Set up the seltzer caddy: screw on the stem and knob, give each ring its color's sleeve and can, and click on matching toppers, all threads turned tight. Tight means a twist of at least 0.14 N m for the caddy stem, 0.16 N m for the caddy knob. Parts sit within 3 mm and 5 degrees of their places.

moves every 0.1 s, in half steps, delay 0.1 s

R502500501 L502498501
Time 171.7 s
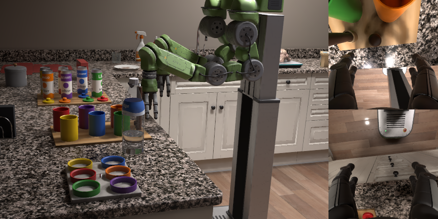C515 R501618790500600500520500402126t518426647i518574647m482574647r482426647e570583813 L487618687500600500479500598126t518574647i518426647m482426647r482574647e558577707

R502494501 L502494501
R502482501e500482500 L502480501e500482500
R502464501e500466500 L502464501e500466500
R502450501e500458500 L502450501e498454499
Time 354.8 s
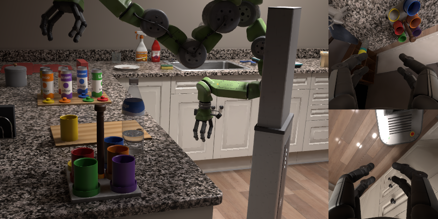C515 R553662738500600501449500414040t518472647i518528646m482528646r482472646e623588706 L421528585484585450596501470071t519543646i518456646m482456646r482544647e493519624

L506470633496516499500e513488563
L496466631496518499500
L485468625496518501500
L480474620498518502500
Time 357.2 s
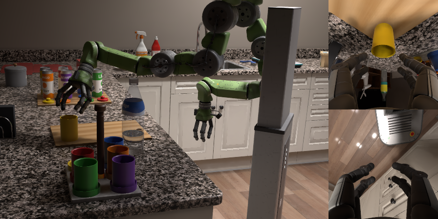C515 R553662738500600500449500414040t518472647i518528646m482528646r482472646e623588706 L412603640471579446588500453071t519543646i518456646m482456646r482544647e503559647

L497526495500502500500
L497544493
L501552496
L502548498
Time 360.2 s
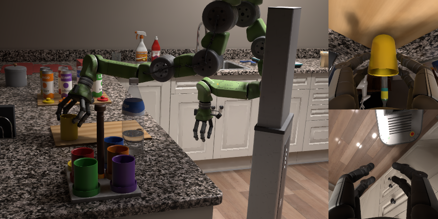C515 R553662738500600500449500414040t518472647i518528646m482528646r482472646e623588706 L412615639471580447588500452055t519536646i518464646m482464646r482536646e503563647

L550436513495504503500
L568426517491504504500
L573414512489502506500
L564404504491500504500e545496498
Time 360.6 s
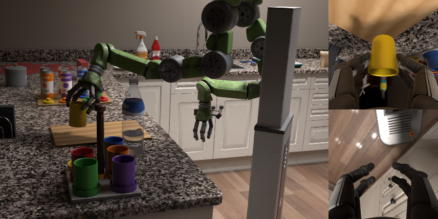C515 R553662738500600500449500414040t518472647i518528646m482528646r482472646e623588706 L424599642466576444586501449055t519536646i518465646m482464646r482536646e515563646

L551396497493500503500e527486499
L538392493500498498500
L532388492507498495500
L531392485509496494500
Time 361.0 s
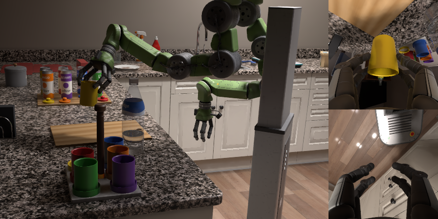C515 R553662738500600500449500414040t518472647i518528646m482528646r482472646e623588706 L433577641466576444586501449055t519536646i518465646m482464646r482536646e519558645

L532400484509496494500e488454498
L528428481507496495500e488472498
L522458482503494496500e494488497
L512482488500496498500
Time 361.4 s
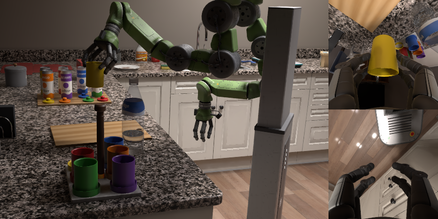C515 R553662738500600500449500414040t518472647i518528646m482528646r482472646e623588706 L439562638470580447587500452055t519536646i518465646m482464646r482536646e518552645

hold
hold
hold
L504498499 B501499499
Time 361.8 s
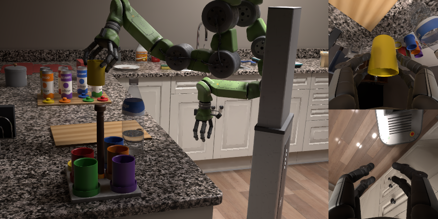C515 R553662738500600500449500414040t518472647i518528646m482528646r482472646e623588706 L439561637471580447588500452055t519536646i518465646m482464646r482536646e518551645

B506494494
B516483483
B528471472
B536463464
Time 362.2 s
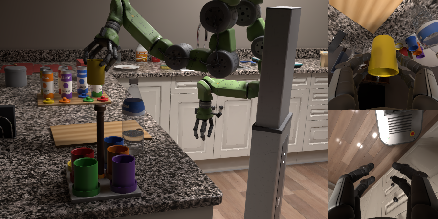C515 R554661743500600501446501416040t518472647i518528646m482528646r482472646e622588709 L437561645469580449586501449055t519536646i518465646m482464646r482536646e516551650

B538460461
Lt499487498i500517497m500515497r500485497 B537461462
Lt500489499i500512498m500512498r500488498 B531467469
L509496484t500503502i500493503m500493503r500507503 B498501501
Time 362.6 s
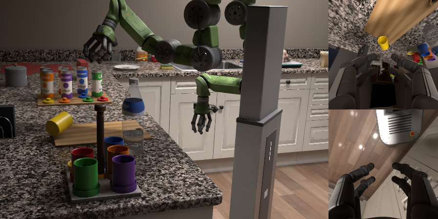C515 R554663771500600500437500422040t518472647i518528646m482528646r482472646e619588726 L427562688464580451580499440026t519523644i518481643m482481643r482519644e507551679

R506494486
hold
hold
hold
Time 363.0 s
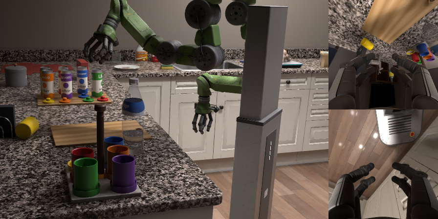C515 R556661761500600502439502421040t518472647i518528646m482528646r482472646e622587726 L431561673465581453581502442039t519527646i518473646m482473646r482527647e509552676

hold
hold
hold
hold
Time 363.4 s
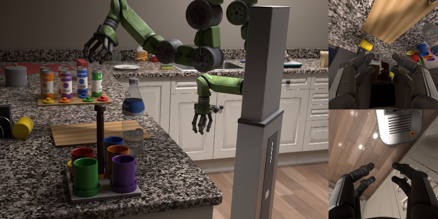C515 R554663768500600499438499422040t518472647i518528646m482528646r482472646e619588726 L428561684465579450581499441039t519527646i518472647m482472646r482528647e508551678

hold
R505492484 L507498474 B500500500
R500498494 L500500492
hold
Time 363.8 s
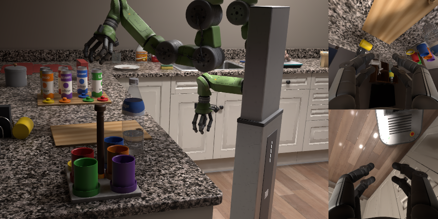C515 R555662766500600501438501421040t518472647i518528646m482528646r482472646e620588726 L430561679464580452581501441039t519527646i518472647m482472646r482528647e508551678

hold
hold
L488512495500506500500t500501500i500499500m500499500r500501500
L471528480500514500500t500507500i500493500m500493500r500507500
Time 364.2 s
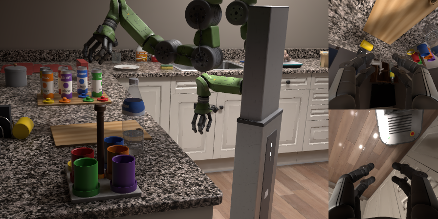C515 R554663767500600500438500421040t518472647i518528646m482528646r482472646e619588726 L428561682464580451581500441039t519527646i518472647m482472646r482528647e508551679

L450550469500520500500t500512500i500488500m500488500r500512500
L434566464500526500500t500516500i500484500m500484500r500516500
L426576462502530500500t500517500i500482500m500482500r500518500
L426576460502532500500t500517500i500482500m500482500r500518500
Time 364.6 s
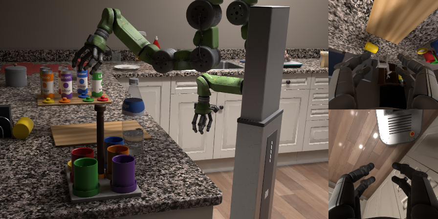C515 R554662766500600500438500421040t518472647i518528646m482528646r482472646e619588726 L415575675457580459569499427073t519545647i518456647m482456647r482544647e503563675

L428574456500532500500t500517500i500482500m500482500r500518500
L429572454500532502500t500514500i500485500m500484500r500516500
L429574454500532504500t500509500
L428574456500532506500r500505499
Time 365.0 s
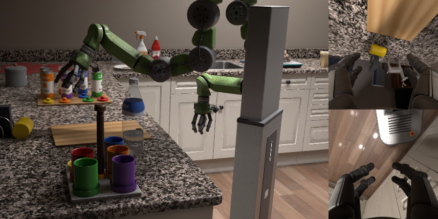C515 R554662767500600500438500421040t518472647i518528646m482528646r482472646e619588726 L400589668450581468553499415109t519563647i518437647m482437647r482563647e501568671

L424576458498534508500
L424576462497536510500
L424576462497536510500
L428572462497534510500
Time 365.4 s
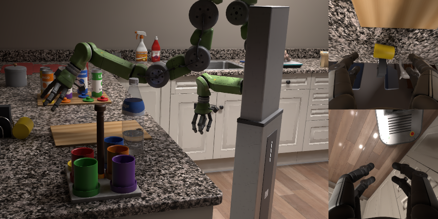C515 R554662767500600500438500421040t518472647i518528646m482528646r482472646e619588726 L384605659440578480531500405114t519565647i518435647m482435647r482566647e497573665

L444560469500528508500
L463546476500522506500
L483524487
L496508498
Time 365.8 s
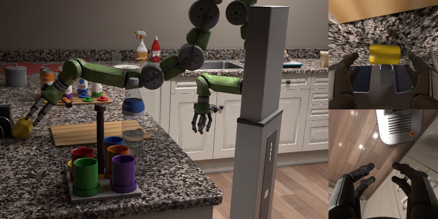C515 R554662767500600500438500421040t518472647i518528646m482528646r482472646e619588726 L373617653435575491513499401114t519565647i518435647m482434647r482566646e491573660

hold
hold
L504498500
hold
